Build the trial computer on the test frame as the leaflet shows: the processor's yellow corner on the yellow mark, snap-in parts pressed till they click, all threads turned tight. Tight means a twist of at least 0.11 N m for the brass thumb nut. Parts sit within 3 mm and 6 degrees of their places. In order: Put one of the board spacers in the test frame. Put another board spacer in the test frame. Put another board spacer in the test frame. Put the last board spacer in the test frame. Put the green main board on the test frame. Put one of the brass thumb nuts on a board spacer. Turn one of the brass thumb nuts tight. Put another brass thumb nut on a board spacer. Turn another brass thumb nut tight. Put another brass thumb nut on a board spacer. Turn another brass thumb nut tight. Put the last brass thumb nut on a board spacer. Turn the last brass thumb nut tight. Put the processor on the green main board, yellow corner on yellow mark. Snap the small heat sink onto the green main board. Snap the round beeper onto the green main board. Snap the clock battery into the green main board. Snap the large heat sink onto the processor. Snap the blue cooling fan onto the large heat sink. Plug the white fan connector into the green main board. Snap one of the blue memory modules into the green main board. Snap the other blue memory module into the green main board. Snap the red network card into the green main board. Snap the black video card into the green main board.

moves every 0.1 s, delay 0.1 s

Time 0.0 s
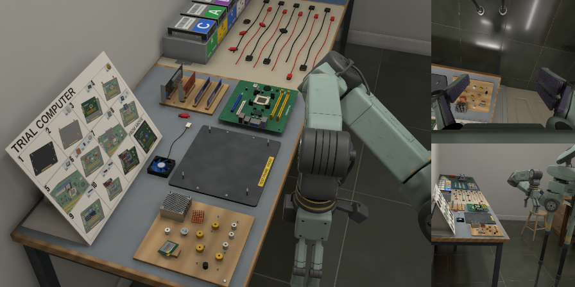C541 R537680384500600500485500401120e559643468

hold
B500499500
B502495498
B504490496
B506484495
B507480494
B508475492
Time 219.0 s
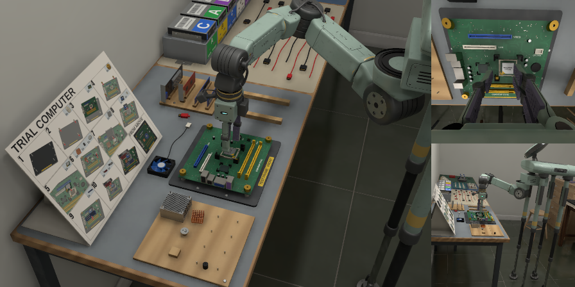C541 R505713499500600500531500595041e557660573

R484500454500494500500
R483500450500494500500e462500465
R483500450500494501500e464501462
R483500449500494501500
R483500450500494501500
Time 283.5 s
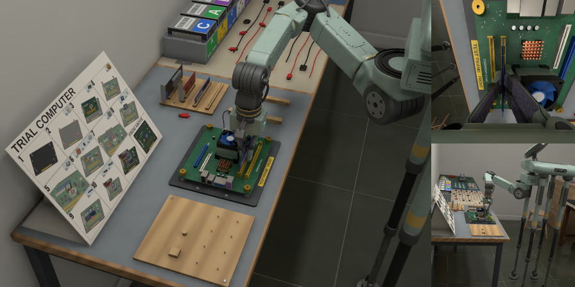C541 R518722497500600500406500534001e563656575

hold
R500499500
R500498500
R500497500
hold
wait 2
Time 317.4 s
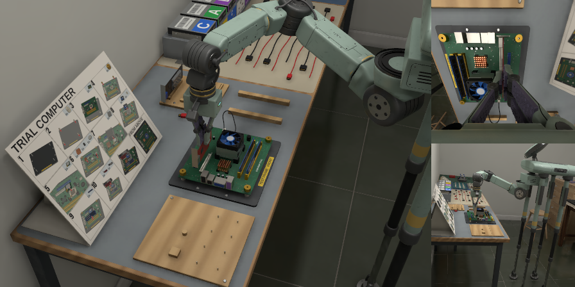C541 R490707495500600501406500534000e548652563

hold
hold
R500503500
R500507500500499500500
R500512500
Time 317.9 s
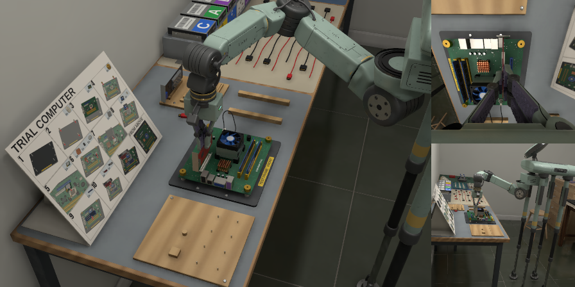C541 R490708494500600500406500533000e548653563

R500514500
R500514500
R500513500
R500514500
R500517500500500500500
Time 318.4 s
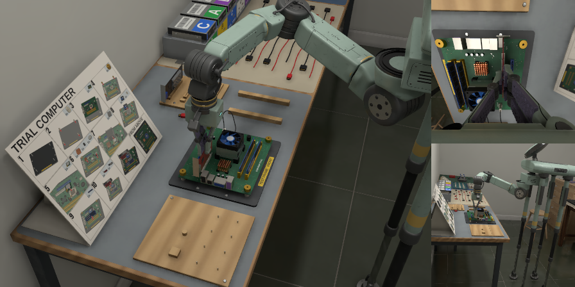C541 R490713494499600500406499533000e548655564

R500517500
hold
hold
R499509499
R500504500
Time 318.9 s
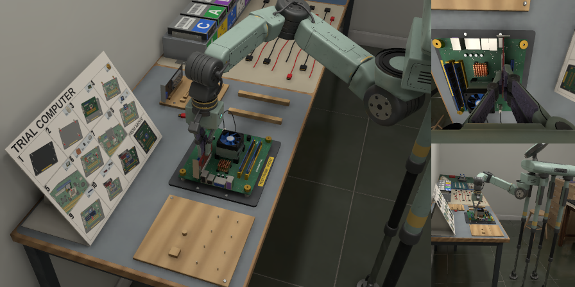C541 R490714494499600500406499533000e548656564

R500499500
R500495500
hold
hold
R500497500500500500510
R500499500500500500504
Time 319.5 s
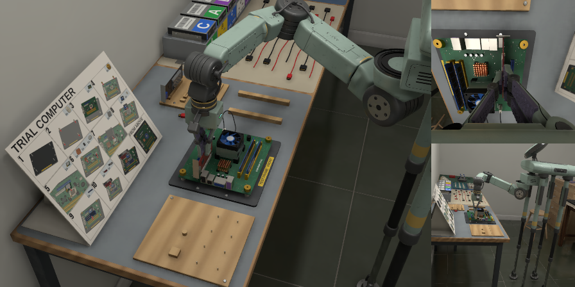C541 R490714494499600500406500533000e548655564

hold
hold
hold
R500501500
hold
hold
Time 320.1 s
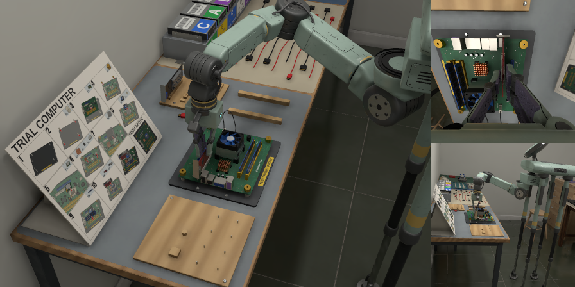C541 R490713494499600500406499533010e548655564

hold
R500493500
R500487500
R500486501
R499489504500500500508
R496494513
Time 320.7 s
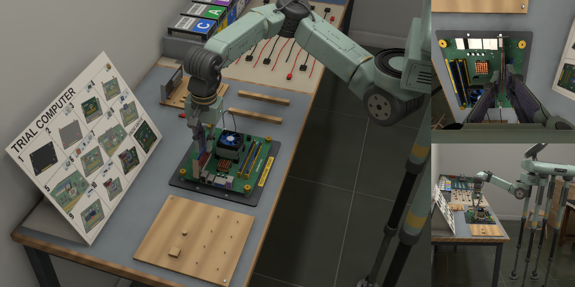C541 R490709494499600500406499533010e548653564

R493498523
R490500536
R487500545
R485500549
R485500551
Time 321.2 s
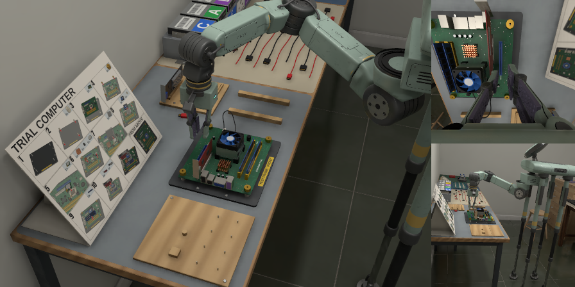C541 R486708508499600500406499533018e554654569

R485500552
R485500551
R485501551
R485500552
R484500552
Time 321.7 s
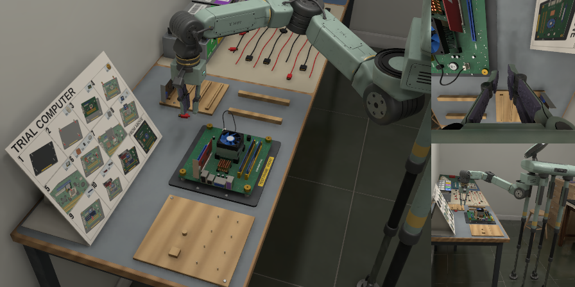C541 R478708538500600499406500533018e561658575

R484500551501500500500
R485500549
R485500550
R485500550
R484500550
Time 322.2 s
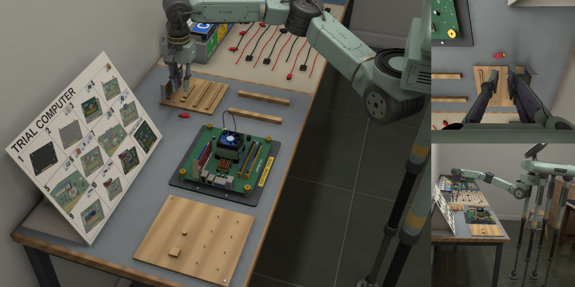C541 R470708566500600500406500533018e558660574

R485500547
R487500540
R490499529
R493499518
R496500508501500500500
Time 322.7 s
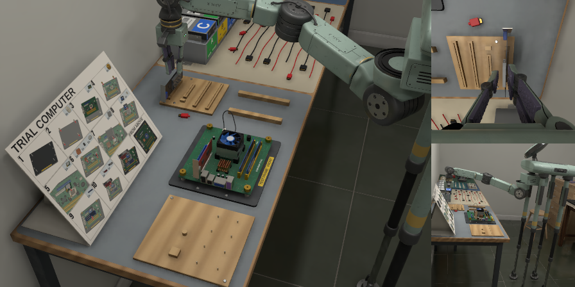C541 R464708586500600499406500533018e551661568

hold
hold
hold
R500504500
R500509500
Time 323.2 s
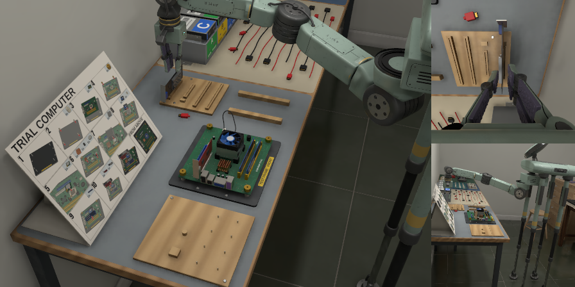C541 R463708588500600500406500533018e550661568

R500512500500501500500
R499511500
R499507500
hold
hold
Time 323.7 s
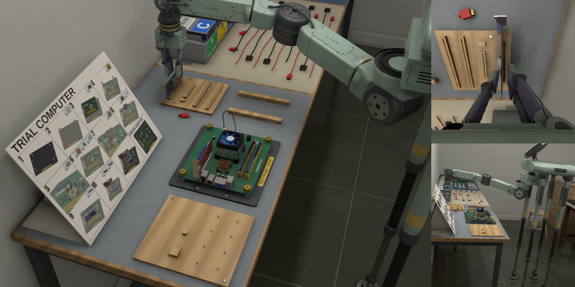C541 R463713588500600500406500534018e551663569

R501500500500500500482
hold
R500500500
hold
hold
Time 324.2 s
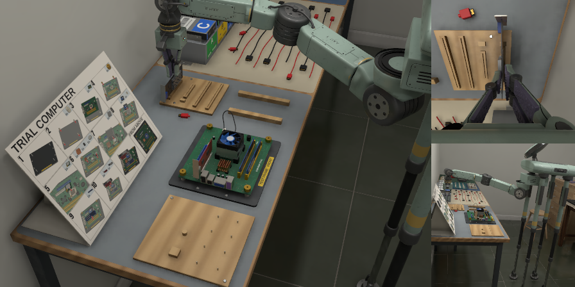C541 R463713588500600500406500534002e551663569

hold
hold
hold
hold
hold
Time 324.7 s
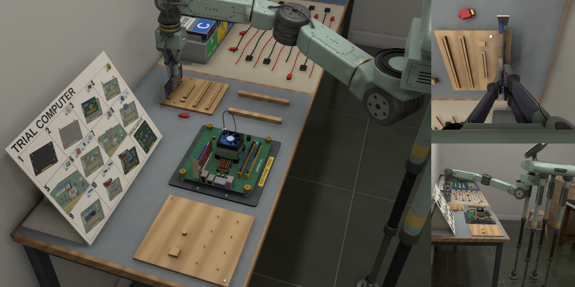C541 R463713588500600500406500534001e551663569

hold
hold
R500493500
R500485499
R501479497
R502478494
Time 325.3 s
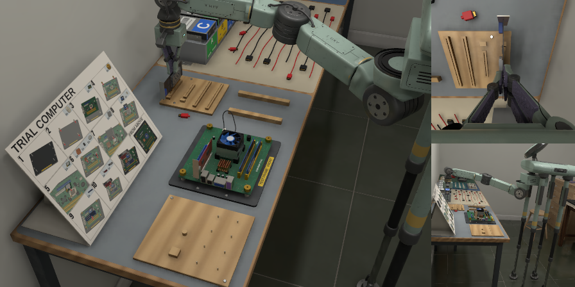C541 R463709588500600500406500534001e551662568

R505485484
R508494472
R511500461
R513499452
R515499448499500500500
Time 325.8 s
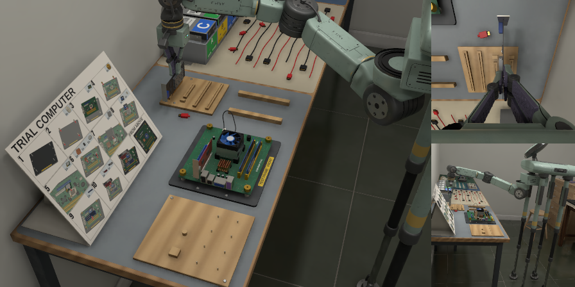C541 R468704571500600501406499534001e557658572

R516500447
R515500447
R515500448e502500501
R515500447e498501499
R515500447
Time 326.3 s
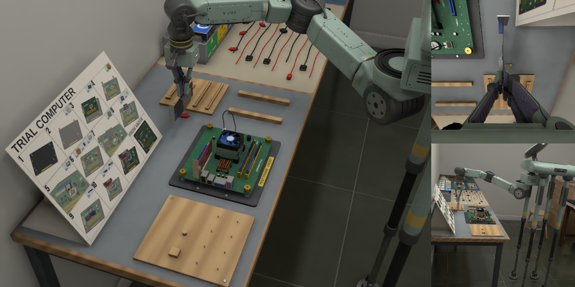C541 R475704544499600501406499534001e560657574

R514499446
R514499448
R515500449
R515500448
R514500451
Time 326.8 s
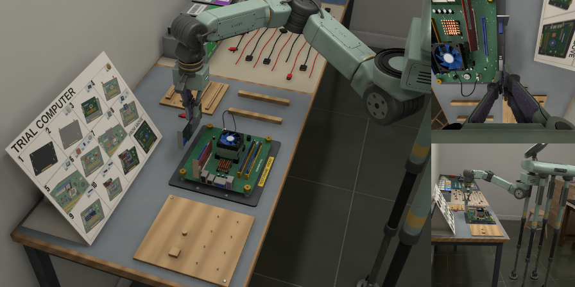C541 R483704516500600500406500534001e555654570

R512501457
R508504470
R505507481
R502505492
hold
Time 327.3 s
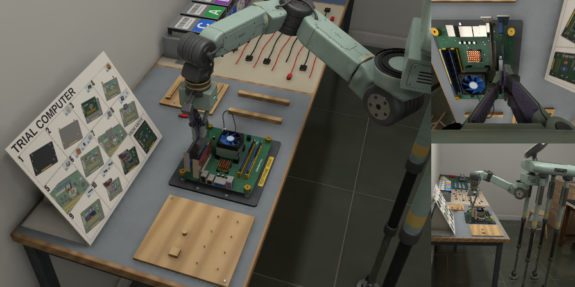C541 R487706501500600500406500534001e550653565

R500499500
hold
R500500500
R500504500500499500500
R500507500
R500510500
R500513500
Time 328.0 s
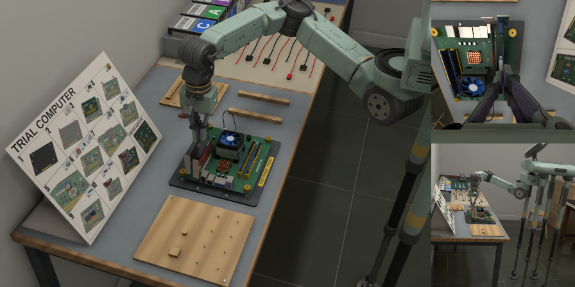C541 R487708501500600500406500533001e550655566

R500515500
R500518499
R500517499
hold
hold
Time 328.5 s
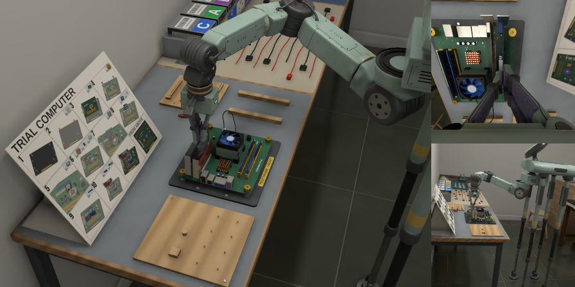C541 R487709502498600499406499533001e551655567

R499512499
R499507499
R499502499
R500498498
R500498498
hold
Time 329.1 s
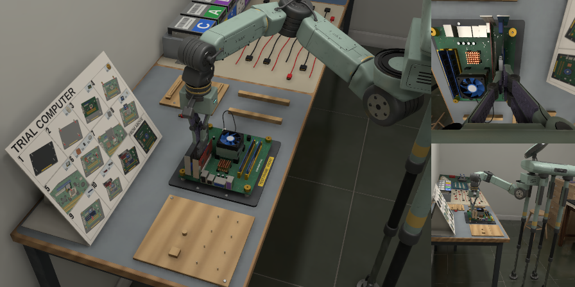C541 R487708501500600500406500533001e550654566

hold
R500501499
R500504500500500500500
R500506500
R500509500500500499500
R500512500501500499500
R500514500
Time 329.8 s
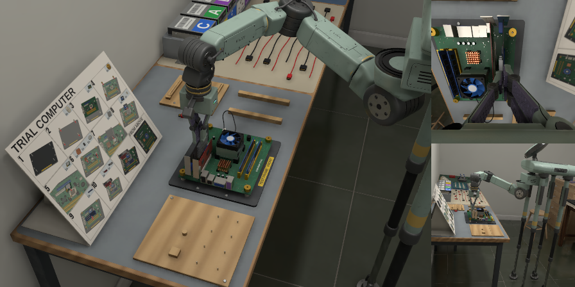C541 R487708501500600500406500533001e550654566

R500516500501500498500
R500517500
R500518500
R500519500
hold
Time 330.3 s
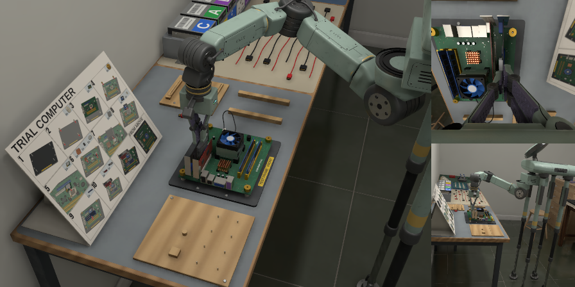C541 R487709501500600500406500533001e549655565

hold
hold
R500511500
R500507500500500499500
R500502500500500500500
R500498500
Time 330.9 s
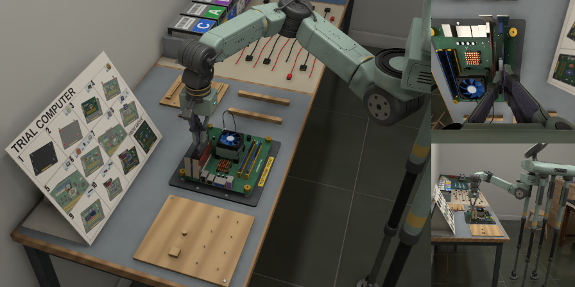C541 R487709501500600500406500533001e550655565

R500497499
hold
hold
R500498500500500501510
R500499500500500501504
hold
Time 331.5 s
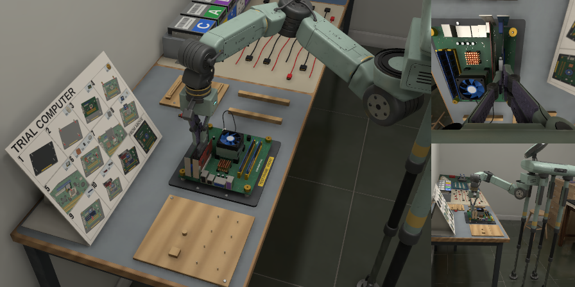C541 R487709501499600501406499533008e550654566

hold
hold
R500501500
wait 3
R500494500
R501489500500500500540
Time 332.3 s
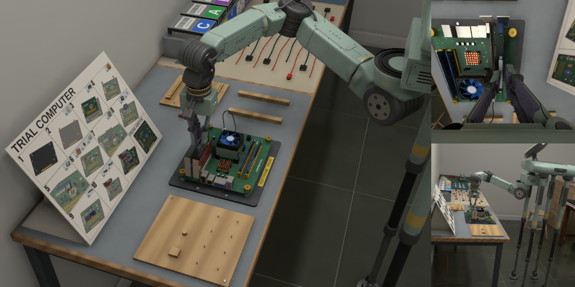C541 R487709501500600500406499533010e550654566

R504487500500500500540
R509487500500500500540
R518480500500500500540
R527472500500500499540
R535466500500500499540
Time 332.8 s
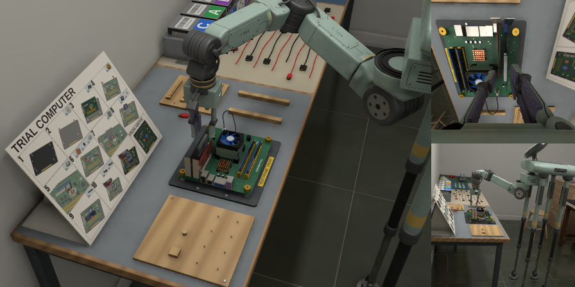C541 R492700501499600500406499533038e555649567

R540464499500500500540
R538467500500500500540
R532473500500500499540
R522483500500500499540
R514492500500500499540
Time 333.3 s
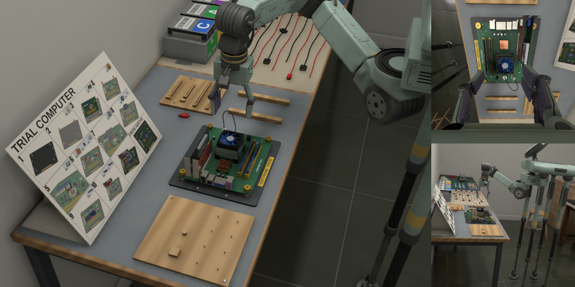C541 R510684501499600501406499533083e565641571

R506497500500500499533
hold
hold
hold
hold
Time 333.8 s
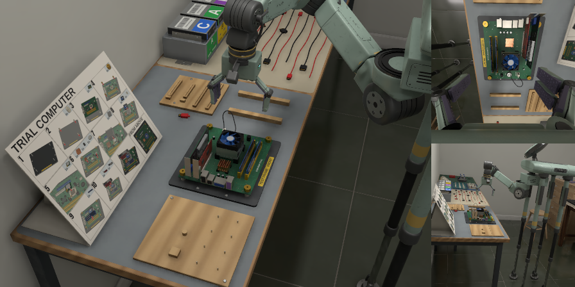C541 R513682501500600501406500533120e566641571

hold
hold
hold
hold
hold
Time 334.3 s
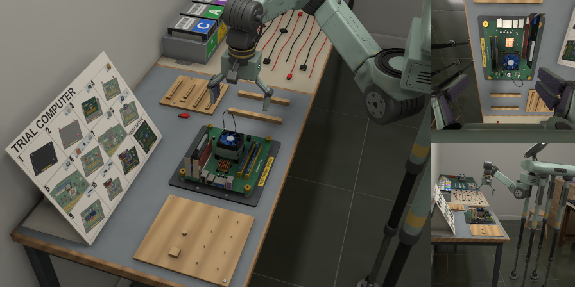C541 R513683501500600501406500533120e566641571

hold
hold
hold
hold
hold
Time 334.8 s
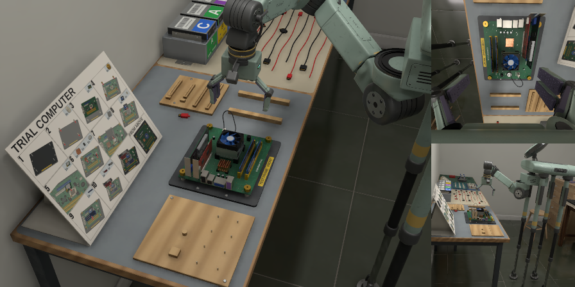C541 R513683501500600501406500533120e566641571

done
